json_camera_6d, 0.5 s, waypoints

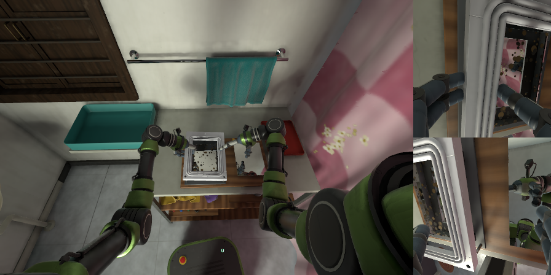R 141 70 888, -39 54 74, 92 21 33, 126, tips 0 -75 145, 12 74 147, -12 74 147. L -94 78 912, 30 44 85, 95 -16 -26, 37, tips 0 26 144, 12 -28 146, -12 -28 146. Base. Head -11 54. Camera 1662, 0 -58 -81
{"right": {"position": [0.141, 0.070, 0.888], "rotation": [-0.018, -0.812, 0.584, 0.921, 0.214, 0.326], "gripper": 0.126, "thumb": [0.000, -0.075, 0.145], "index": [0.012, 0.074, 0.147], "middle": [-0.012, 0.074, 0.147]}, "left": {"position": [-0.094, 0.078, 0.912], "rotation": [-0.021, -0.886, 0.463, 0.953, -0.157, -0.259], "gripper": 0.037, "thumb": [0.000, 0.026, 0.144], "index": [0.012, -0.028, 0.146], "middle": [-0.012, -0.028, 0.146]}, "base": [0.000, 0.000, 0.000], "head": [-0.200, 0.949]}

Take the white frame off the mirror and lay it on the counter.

{"right": {"position": [0.141, 0.070, 0.888], "rotation": [-0.018, -0.812, 0.584, 0.921, 0.214, 0.326], "gripper": 0.126, "thumb": [0.000, -0.075, 0.145], "index": [0.012, 0.073, 0.147], "middle": [-0.012, 0.073, 0.147]}, "left": {"position": [-0.094, 0.070, 0.900], "rotation": [-0.021, -0.886, 0.464, 0.951, -0.160, -0.264], "gripper": 0.022, "thumb": [0.000, 0.002, 0.135], "index": [0.012, -0.006, 0.139], "middle": [-0.012, -0.007, 0.140]}, "base": [0.000, 0.000, 0.000], "head": [-0.200, 0.949]}
